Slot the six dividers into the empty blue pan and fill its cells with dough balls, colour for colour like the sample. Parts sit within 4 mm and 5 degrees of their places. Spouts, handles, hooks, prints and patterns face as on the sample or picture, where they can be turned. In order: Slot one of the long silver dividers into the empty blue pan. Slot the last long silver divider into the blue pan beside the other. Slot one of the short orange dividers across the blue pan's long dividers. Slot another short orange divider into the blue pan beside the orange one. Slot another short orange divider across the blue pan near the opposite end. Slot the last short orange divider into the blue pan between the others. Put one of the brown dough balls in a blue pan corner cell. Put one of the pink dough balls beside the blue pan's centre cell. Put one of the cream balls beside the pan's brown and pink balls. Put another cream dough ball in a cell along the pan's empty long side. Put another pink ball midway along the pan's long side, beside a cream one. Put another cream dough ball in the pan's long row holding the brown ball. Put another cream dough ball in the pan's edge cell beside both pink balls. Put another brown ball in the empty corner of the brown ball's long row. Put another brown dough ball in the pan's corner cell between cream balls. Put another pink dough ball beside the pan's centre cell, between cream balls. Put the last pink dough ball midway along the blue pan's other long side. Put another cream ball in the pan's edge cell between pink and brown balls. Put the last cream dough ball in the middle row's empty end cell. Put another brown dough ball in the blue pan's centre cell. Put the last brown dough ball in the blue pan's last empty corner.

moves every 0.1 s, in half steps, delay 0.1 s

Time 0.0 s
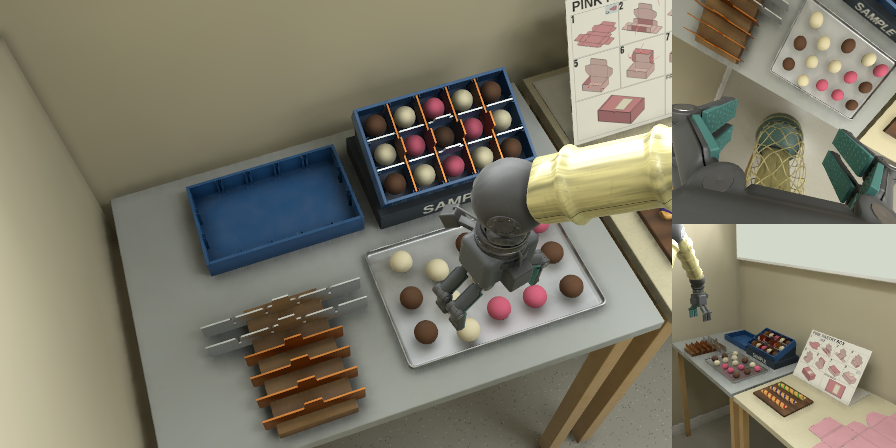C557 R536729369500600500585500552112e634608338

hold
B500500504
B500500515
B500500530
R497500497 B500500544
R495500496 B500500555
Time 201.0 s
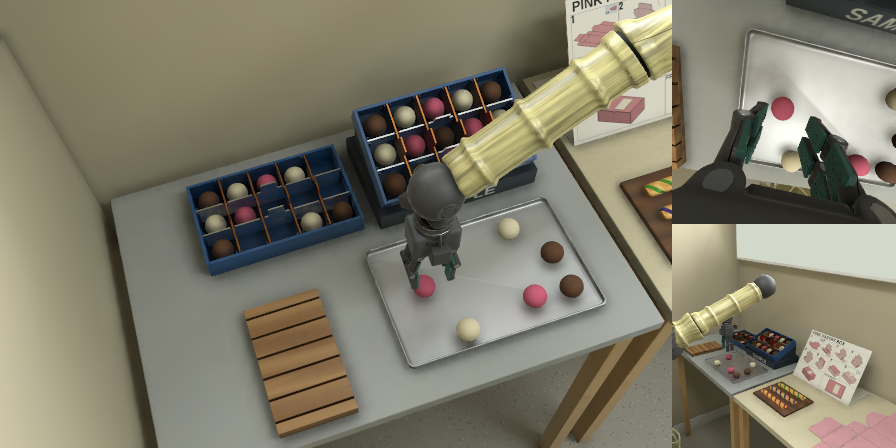C557 R521785411500600499598500521052e623669440

R447510521502534501500e454506494
R448510519502534501500
R450510520500534500500
R449510522499534502500
R449512522501532503500e459512491
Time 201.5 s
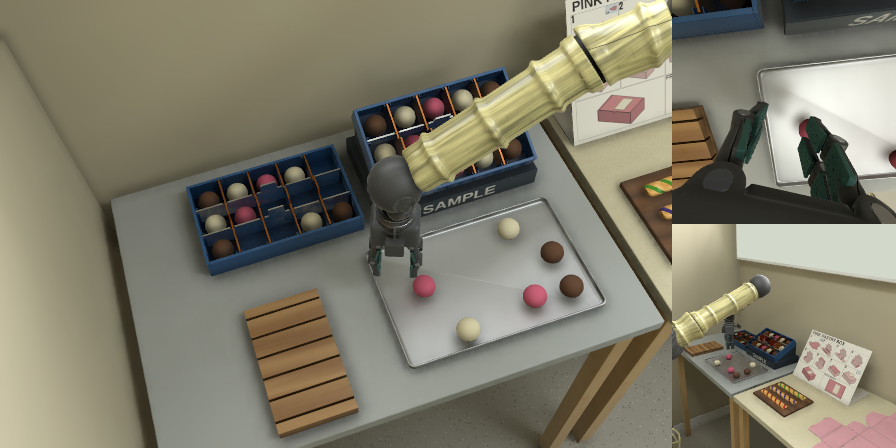C557 R505788418500600499599500485052e608671437

R449510524502530501500e457514491
R447510521502530501500e456510488
R460508515502522501500e467510492
R476504509500512500500e480508496
R488500505
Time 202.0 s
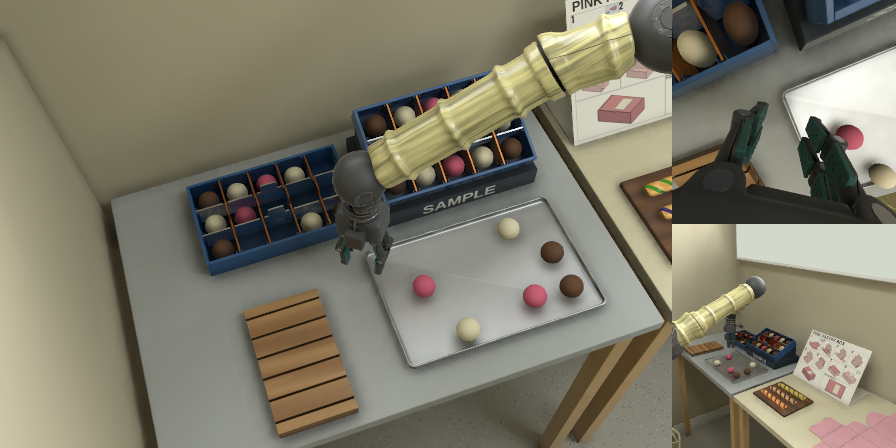C557 R493791423501600500593499463052e597674435

hold
hold
hold
R513500493502494501500
R525500487500486500500
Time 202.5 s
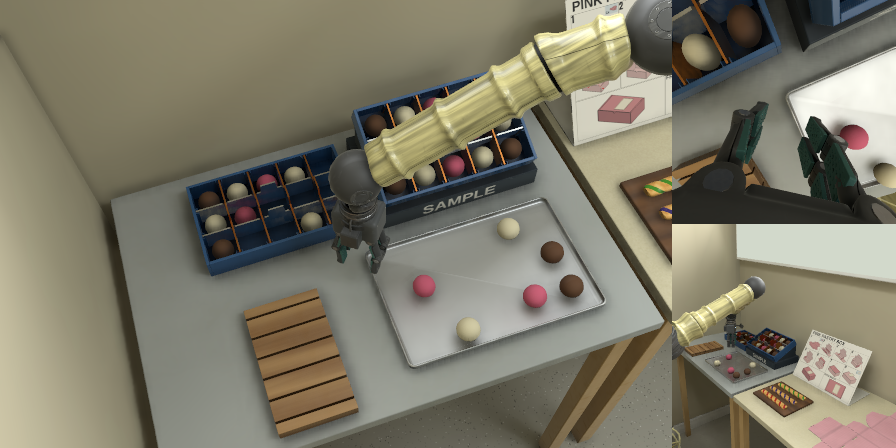C557 R493791423500600500593500463052e597674435

R540500481500476500500
R551502476500468500500e541500515
R554502475500462500500
R550502474500462500500
R548502473498462499500
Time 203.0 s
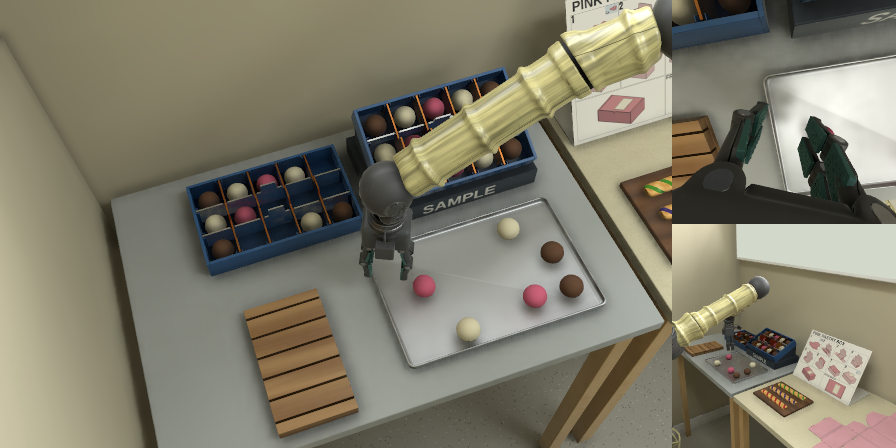C557 R505791417500600500600500491052e606673438

R548502475498462499500e538504512
R550502474501462498500e540504513
R552502474501466498500
R543502478498474499500
R528502484498482499500
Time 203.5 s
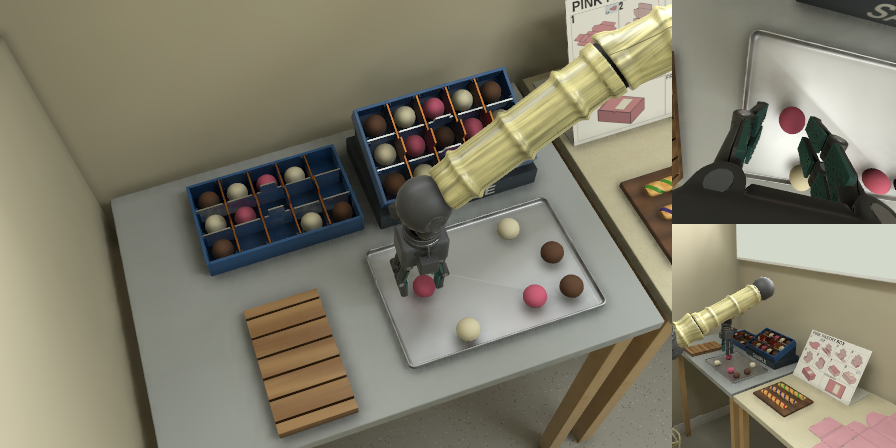C557 R520792409500600500596500527052e619672441

R513500492
hold
R500500500
hold
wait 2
R504498508
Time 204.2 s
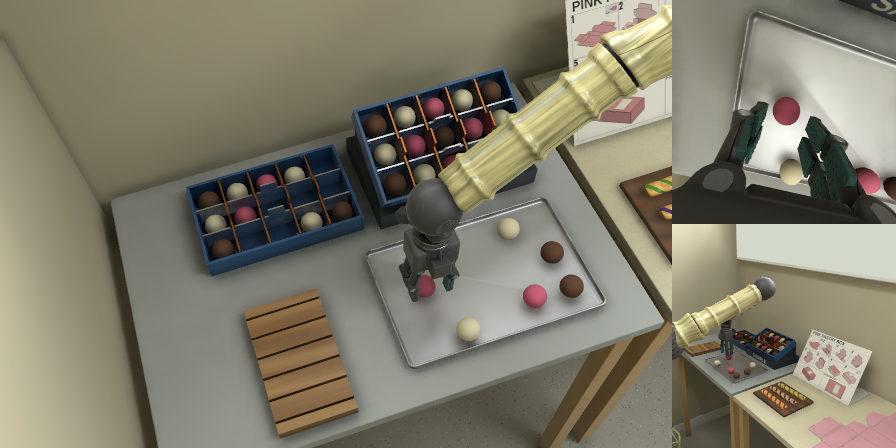C557 R522792409500600500595500530052e620672441

R511498518
R522496536e537508509
R530494551e551510512
R534496559e555508511
R533496554e551510510
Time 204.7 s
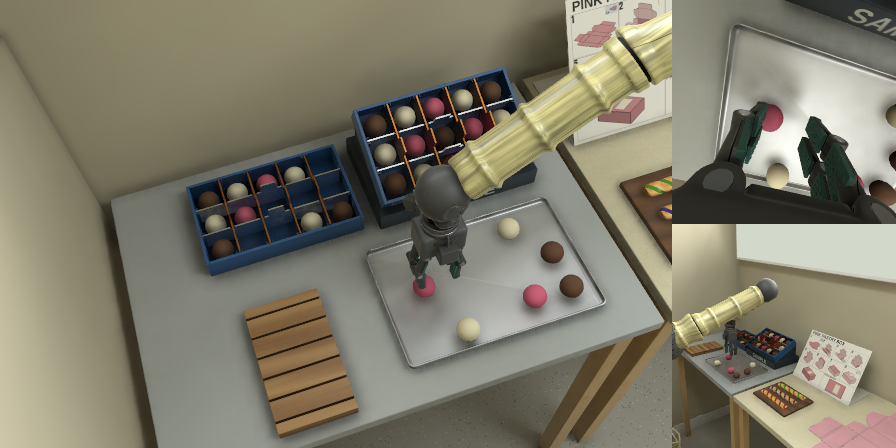C557 R527791418500600499595500530052e630674443

R525496539
R515498526
hold
hold
R500498500
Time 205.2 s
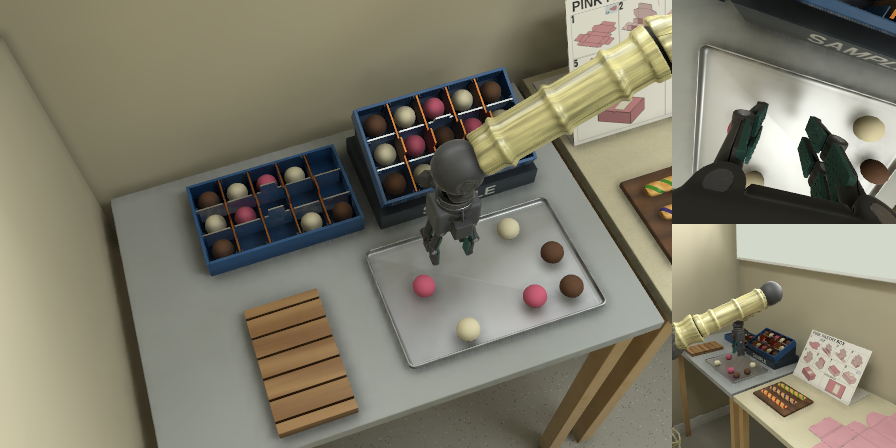C557 R532791426500600499595500530052e636675444

R500498500
R499500496
R497500484
R491500468
R485498441e468490494
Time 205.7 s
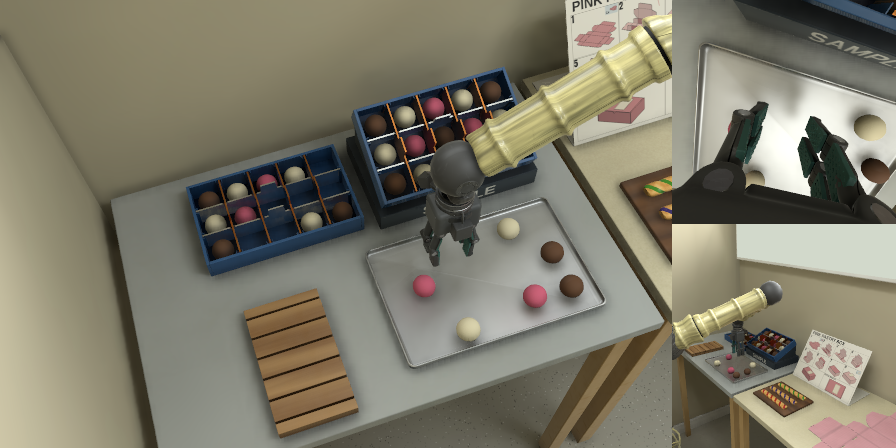C557 R532791425500600500595500530052e635674444

R480498416e455488490
R477500405e445484487
R479500407e442484484
R484498432500498500500e456488486
R490500457e473494492
